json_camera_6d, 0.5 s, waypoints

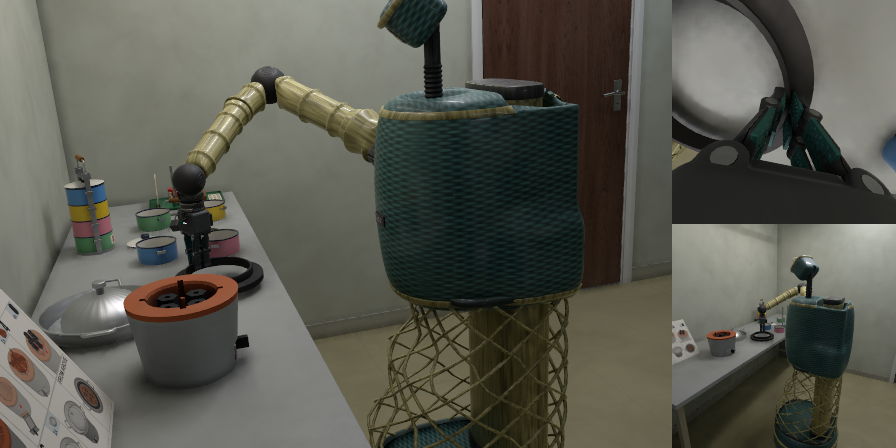R -375 104 1866, 6 96 28, -69 -16 71, 9. Base. Camera 639, -8 -96 -27
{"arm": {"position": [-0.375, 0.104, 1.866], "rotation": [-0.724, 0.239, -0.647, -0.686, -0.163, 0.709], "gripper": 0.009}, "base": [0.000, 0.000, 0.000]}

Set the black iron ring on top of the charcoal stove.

{"arm": {"position": [-0.371, 0.004, 1.703], "rotation": [-0.824, 0.210, -0.526, -0.561, -0.184, 0.807], "gripper": 0.000}, "base": [0.000, 0.000, 0.000]}
